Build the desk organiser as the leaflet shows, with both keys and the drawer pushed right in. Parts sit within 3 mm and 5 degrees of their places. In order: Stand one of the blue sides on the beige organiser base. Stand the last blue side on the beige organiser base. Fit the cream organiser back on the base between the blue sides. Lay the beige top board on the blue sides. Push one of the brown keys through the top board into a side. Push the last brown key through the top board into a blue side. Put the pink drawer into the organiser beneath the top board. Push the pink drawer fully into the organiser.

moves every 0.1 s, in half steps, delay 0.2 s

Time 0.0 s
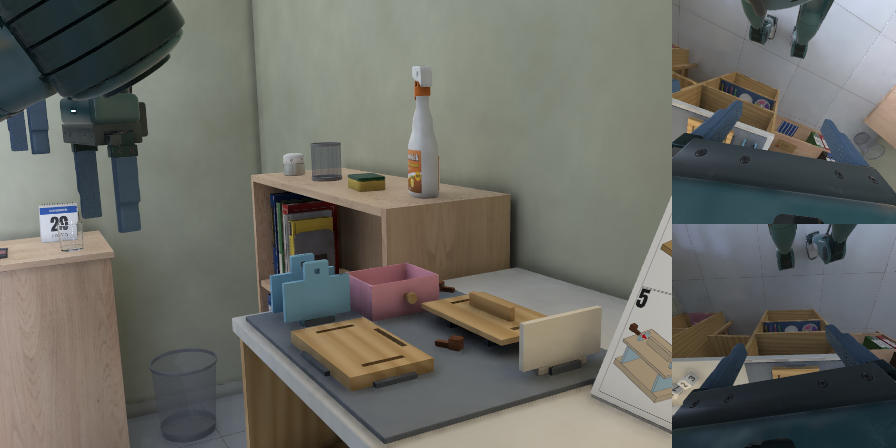C510 R440527419500600500441500580110e466483350 L400510467500600499440500580110e355469527

hold
B504500497
B513501490
B526501480
B539502471
B550502463
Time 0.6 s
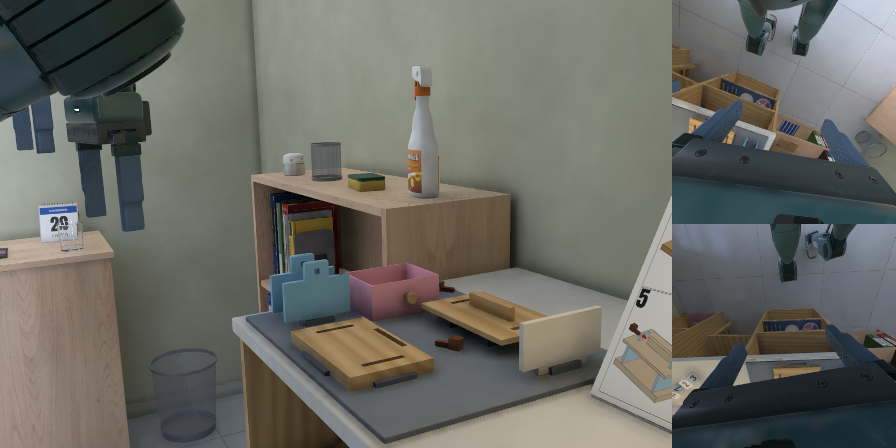C510 R441527419500600500441500581110e467483350 L401510467500600500441500581110e358469528

B558502457
B564502452
B566502450
B565501451
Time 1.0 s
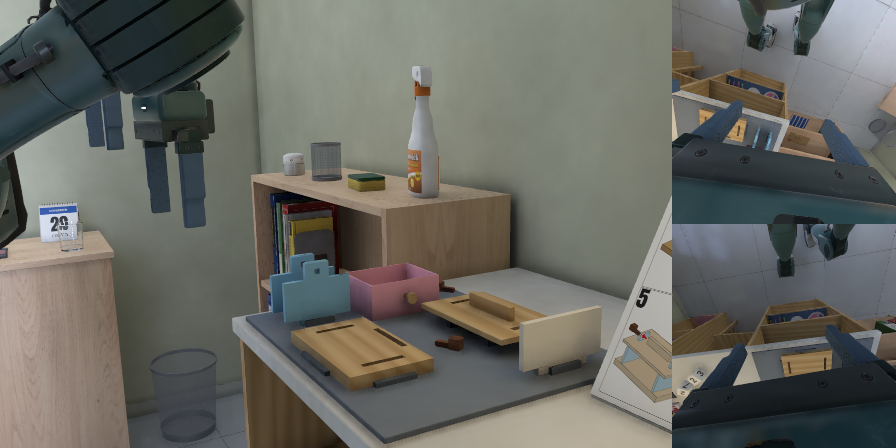C510 R460527422500600500451500587110e475483350 L426510475500600499451500587110e385469539

B560501454
B554501459
B545502466
B534502475
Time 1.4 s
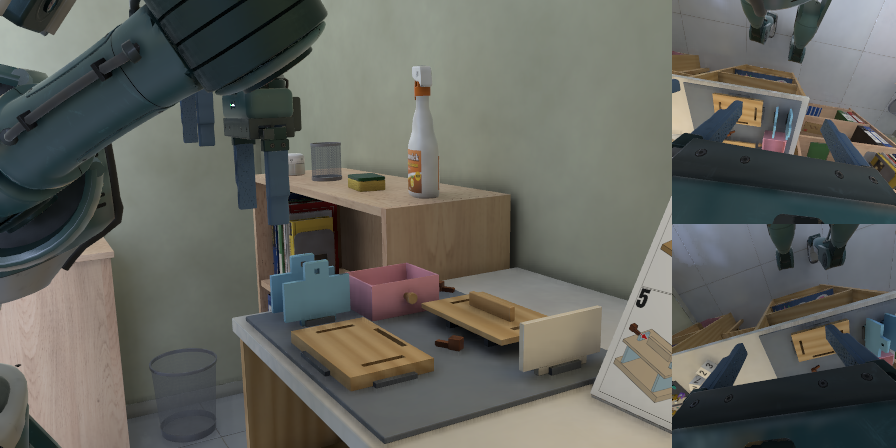C510 R480527423500600500463500593110e487483350 L453510480499600499462500592110e424469549

B520501484
B508500493
hold
hold
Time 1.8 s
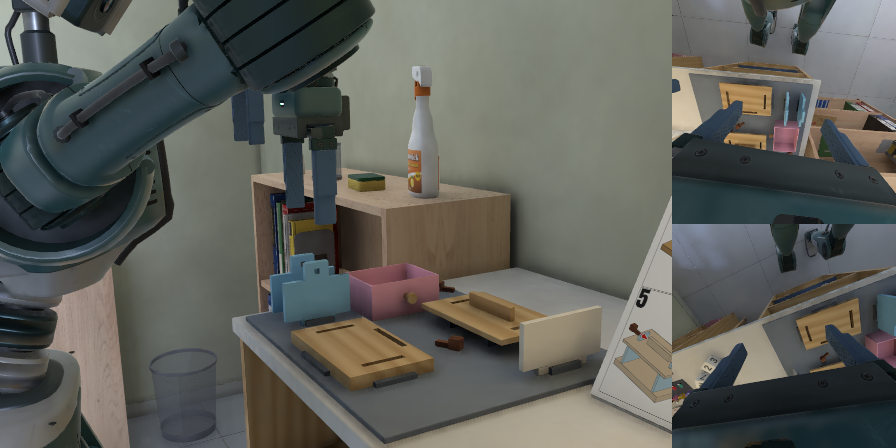C510 R492527423500600500470500596110e493483349 L470510482499600499469500595110e447469553

hold
hold
hold
hold
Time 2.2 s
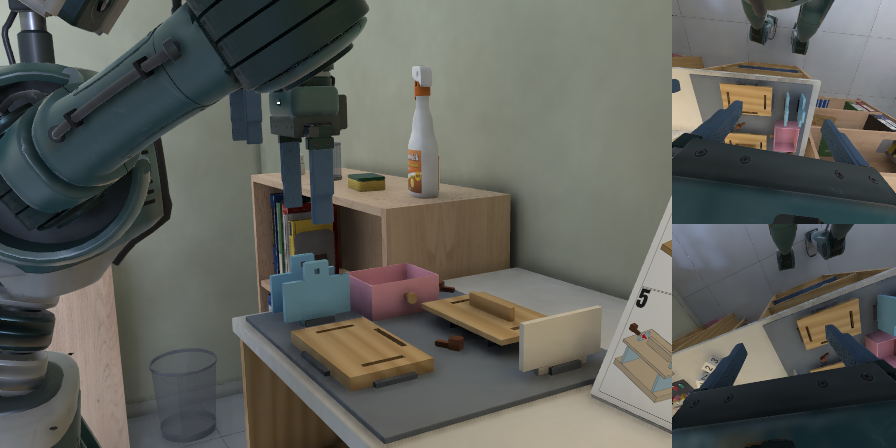C510 R492527422500600500471500596110e493483349 L469510481499600500470500595110e447469552

R510504502500512500460 L507512505500498500460
R522510505500524500460 L515530511500498500460
R531514509500532500460 L526556520500496500460
R535516511500536500460 L536574527500492500460
R535516511500538500460 L541586531500492500460e508544523
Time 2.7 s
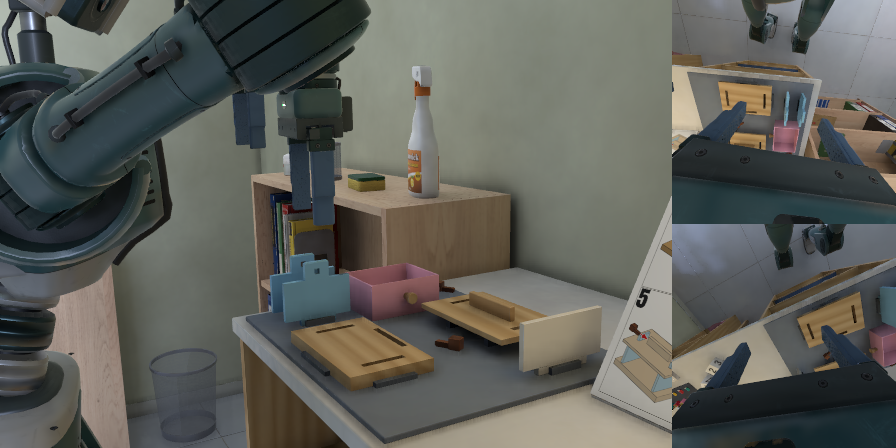C510 R494528423500600500479500598095e494483349 L471513482499600500469500595096e448470553

R533516510500538500460 L543590532500492500460e507544520
R533516510501538498460 L543592532500492500460e507548518
R535516511501538498500 L545592532500490500468e508550517
R535514511500538500500 L543590532500492500500e508548512
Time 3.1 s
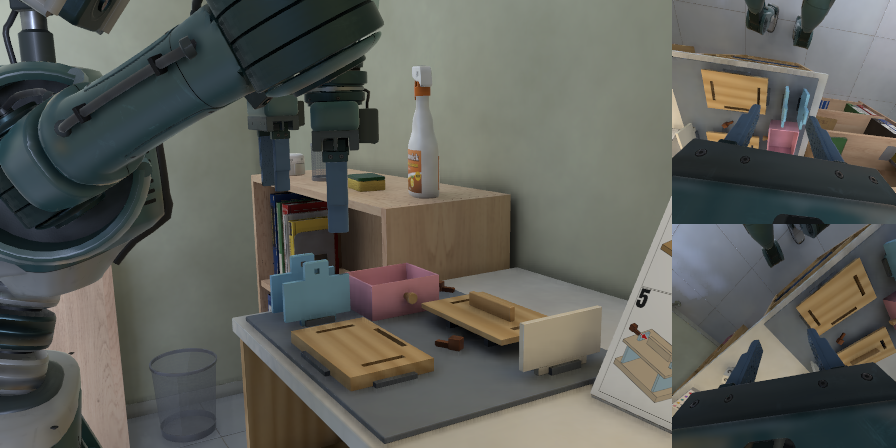C510 R501531425500600500505500600059e496484351 L479530488499600500464500593060e450479558

R534514508500538500500 L539582530500492500500
R534514508500538500500 L532562522501494498500
R534516508501538498500 L520540513501496498500
R533516510501538498500e507496514 L508520506
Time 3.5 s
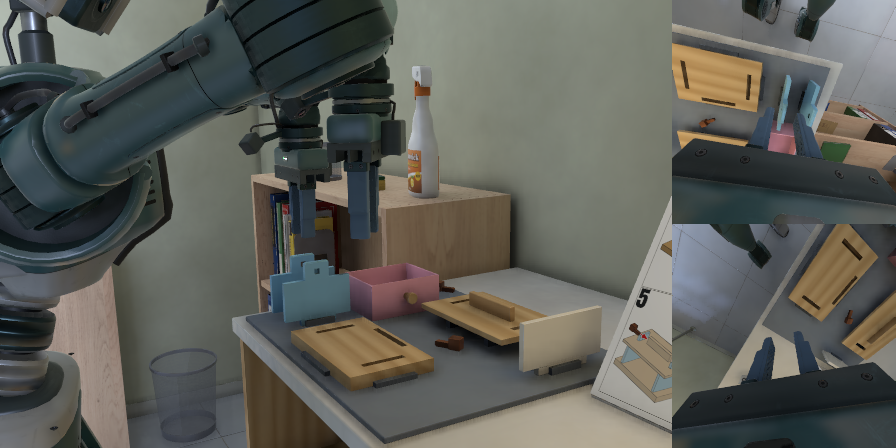C510 R507534427500600500529500596028e497484354 L487547494499600500459500591028e451490561

R535516511500538500500e507494514
R535514511500538500500
R533514510500538500500
R533514510501536498500
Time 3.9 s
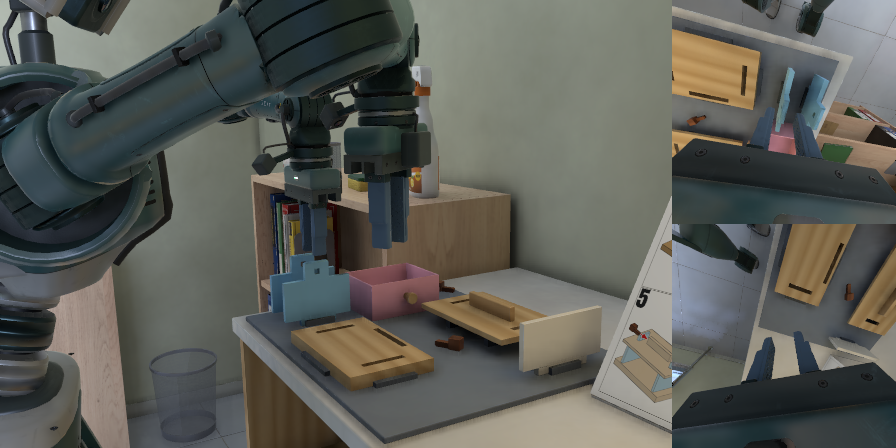C510 R515537429500600500558500582028e499484356 L491554497499600500457500590028e452493561

R534516508501536498500
R534516508500538500500
R535516511500538500500
R535514511500538500500
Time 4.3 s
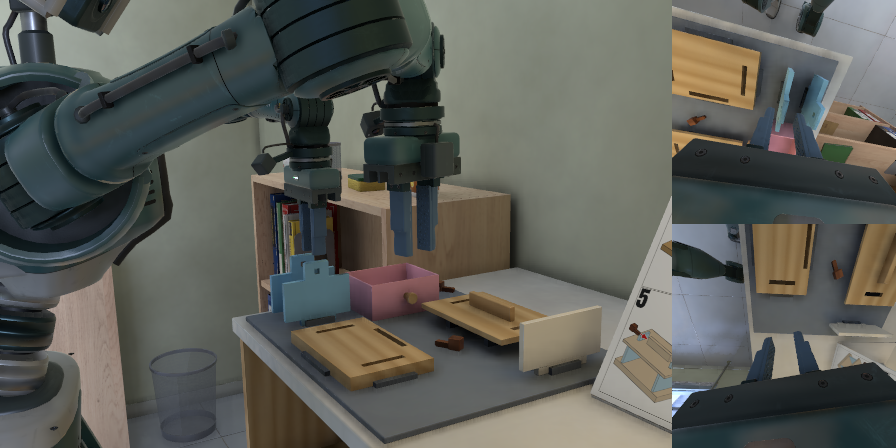C510 R522541431500600500578500563028e501485360 L490554497499600500457500590028e452493561

R533516510501538498500
R533516510501538498500
R533514510501538498500e508496521
R535514511500538500500
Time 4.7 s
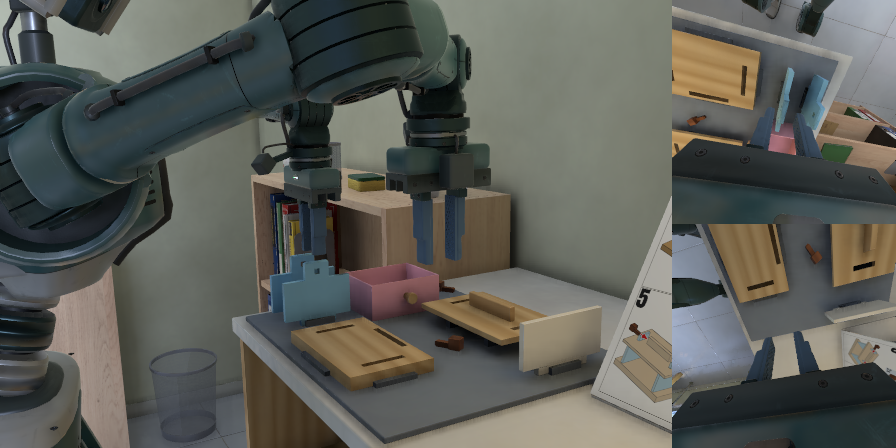C510 R529544433500600500592500539028e504486363 L490554497499600500457500590028e452493561

R535514511500538500500
R534516508500536500500
R534516508501536498500
R533514510501538498500
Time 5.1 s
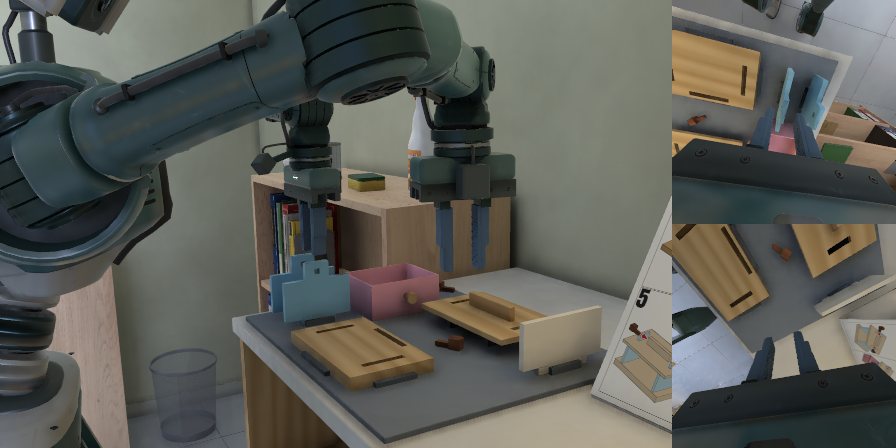C510 R536547435500600500599500515028e506486368 L490554497499600500457500590028e452493561

R533514510500538500500
R533516510500538500500 L502500501
R533516510501536498500
R527512507501530498500 L500500500
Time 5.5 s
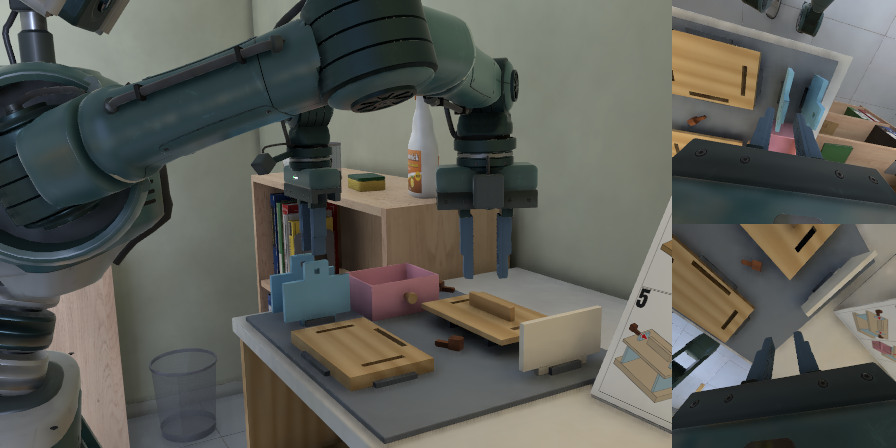C510 R544550437500600500599500484028e508487373 L490554497499600500457500590028e452493561

R519508506500522500500
R509504504500512500500
hold
hold
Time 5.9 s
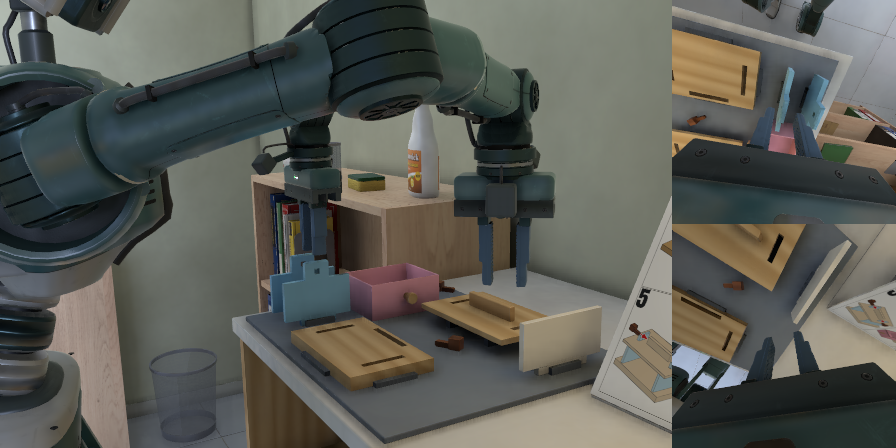C510 R549553439500600500593500463028e509489377 L491554497499600500457500590028e452493561

hold
hold
L500514500
L500528500
L500544500
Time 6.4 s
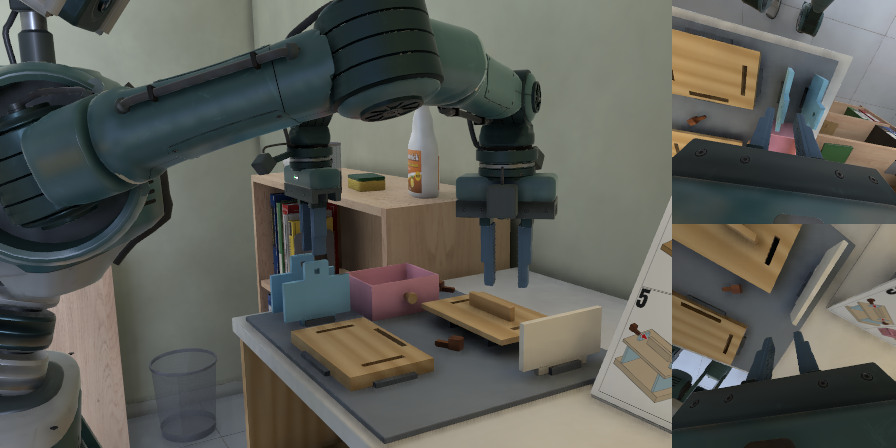C510 R550553439500600500592500461028e509489377 L491554497499600500457500590028e452493561

L500552500
L500548500
L500536500
L502518501
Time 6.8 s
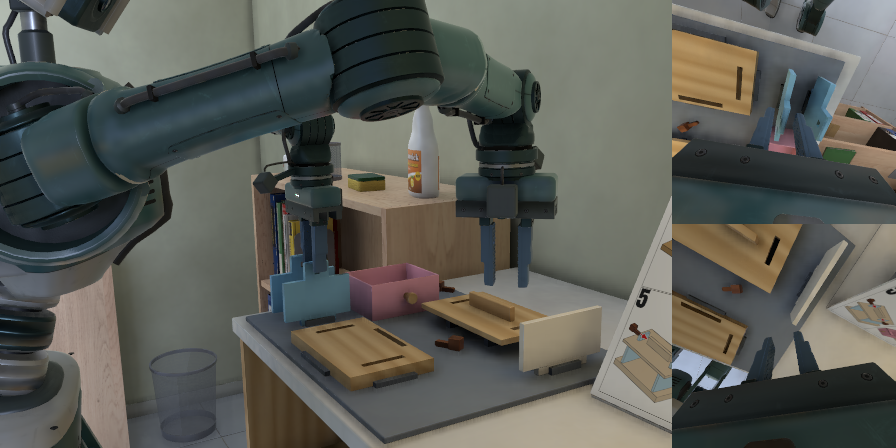C510 R550553439500600500592500461028e509489377 L490562497499600500457500590028e453497561

L502506501
L500500500
L498500499500500500472
hold
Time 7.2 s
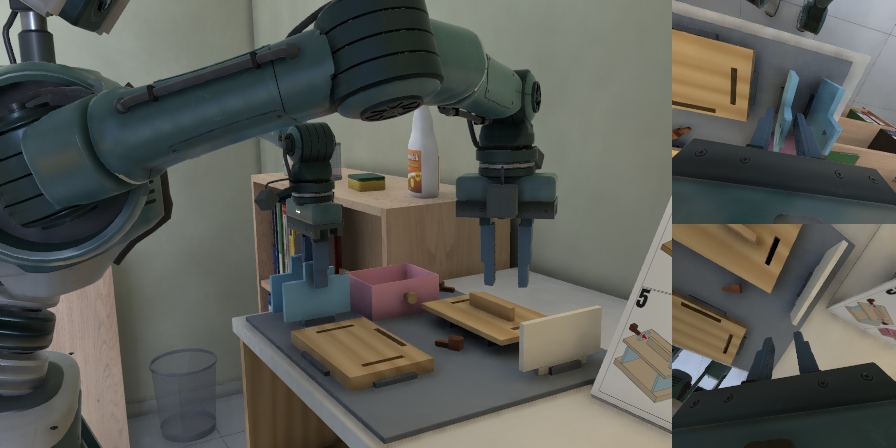C510 R550553439500600500592500461028e509489377 L491567497499600500457500590028e453499561

hold
hold
hold
hold
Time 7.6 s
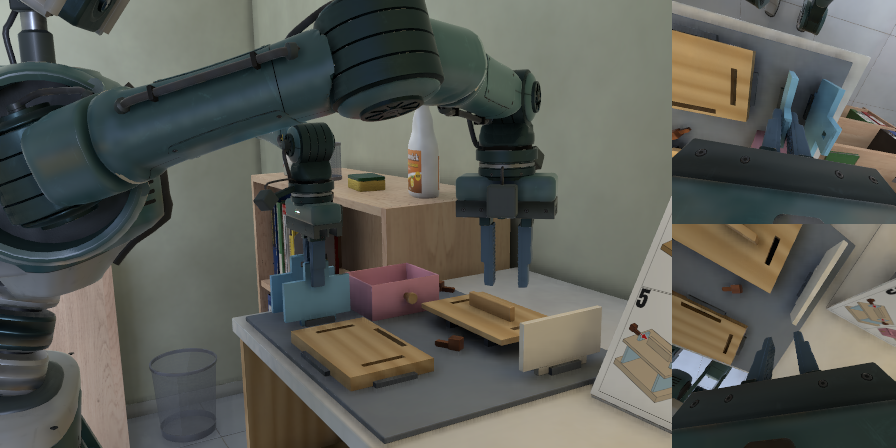C510 R550553439500600500592500461028e509489377 L490567497499600500457500590009e453499561

L502498501
L502484501
L500468500
L498458499
L500460500e493474501
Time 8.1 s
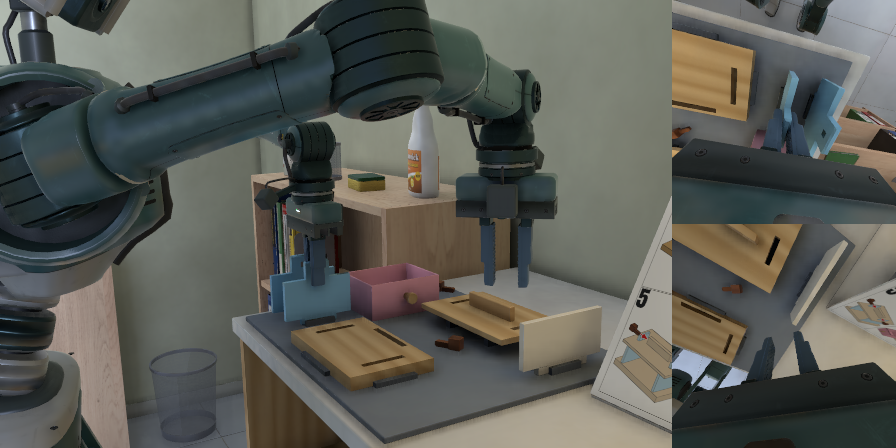C510 R550553439500600500592500461028e509489377 L491567497499600500457500590008e453499561

L500476500
hold
L500500500
hold
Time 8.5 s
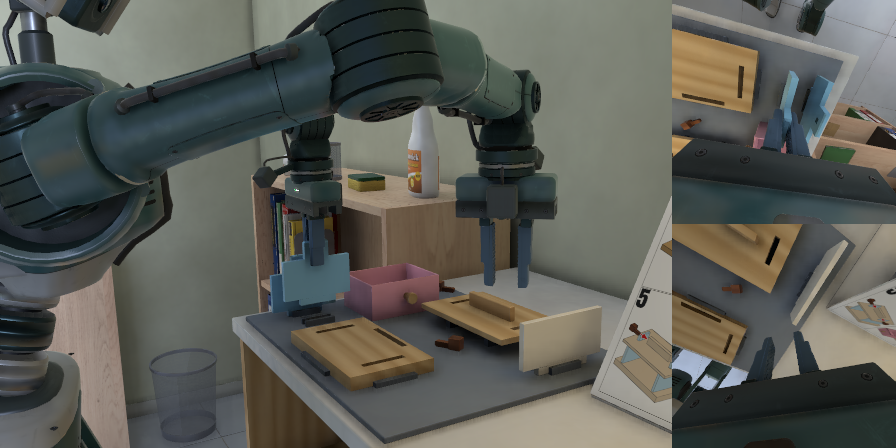C510 R550553439500600500592500461028e509489377 L491559497500600500457500590008e452494561

R503500499500502500500 L502500496
R512504503500510500500 L507500483
R519510506500522500500 L515500465
R527514507500530500500e505500524 L528502436
R531514509500534500500 L538504412
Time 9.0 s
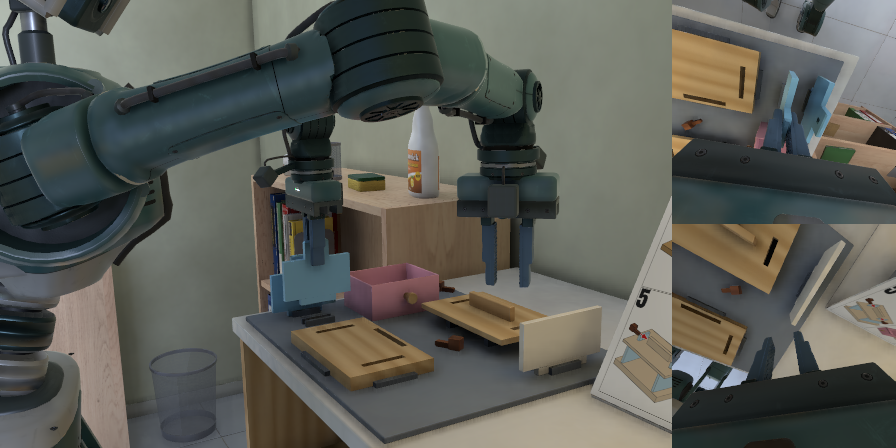C510 R551553439500600500591500459028e509489378 L491559496499600500457500590008e453494560

R533514510503536499500 L544504397
R531516509502538501500 L546502393498500499500
R532514507500536500500 L546502393
R533514510500536500500 L545504395
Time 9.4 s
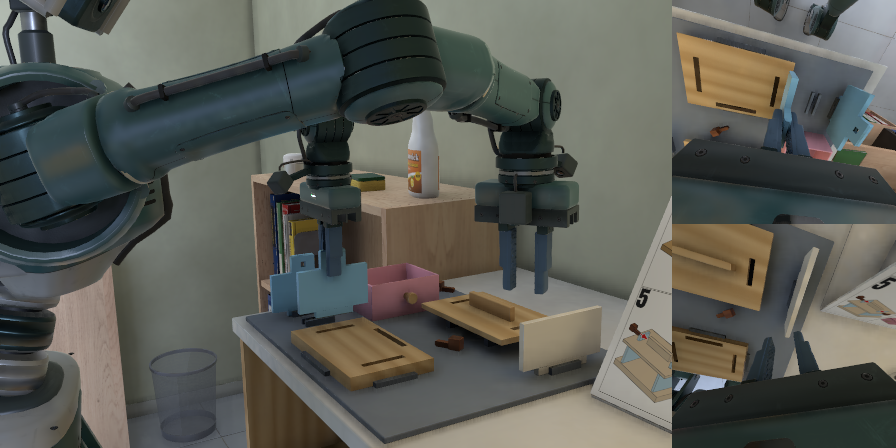C510 R557556441500600500579500439028e511490383 L498560479499600500457499590008e466495546

R533514510501536498500 L545504395
R531514509501536498500 L543504401
R527512507500532500500 L532502425
R525510508500526500500 L523500451
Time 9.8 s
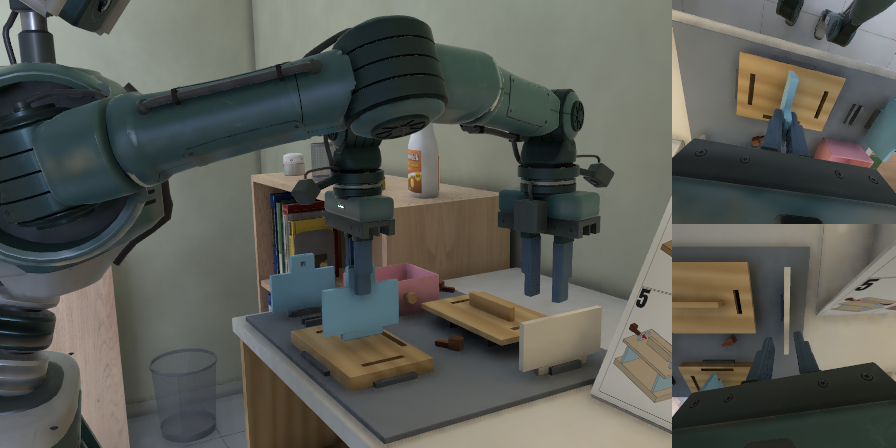C510 R564559443500600500560500420028e512493390 L508560457499600500457500590008e476497525

R515506506500516500500 L513500480
L505500493500500500500
hold
hold
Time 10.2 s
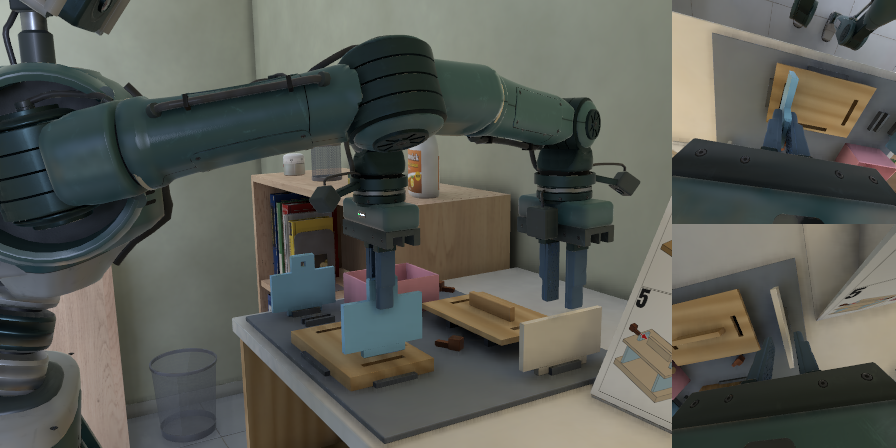C510 R568562444500600500543500410028e513496396 L513561445499600500457500590008e478498512

R500510500 L499506502
R502522501 L497512501
R503538499 L498516499
R503544499 L500518500
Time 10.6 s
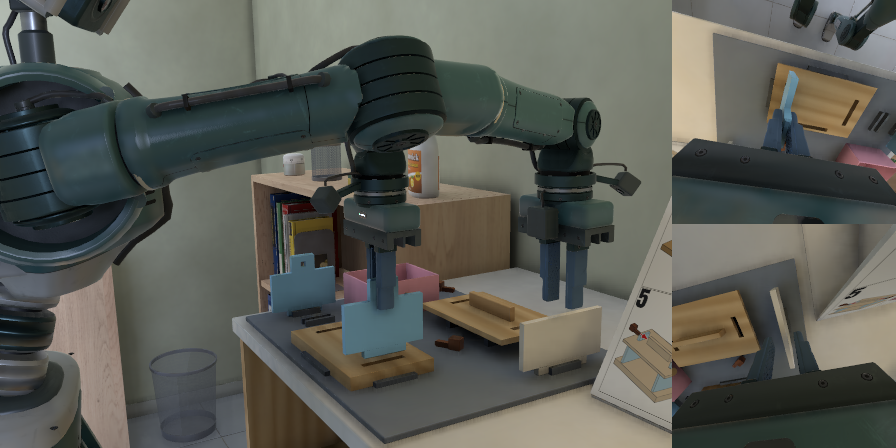C510 R568562445500600500543500410028e513496396 L513561445499600500457500590008e478499512

R500540500 L500518500e501504498
R499530502 L500516500
R499516502 L500508500
L500504500
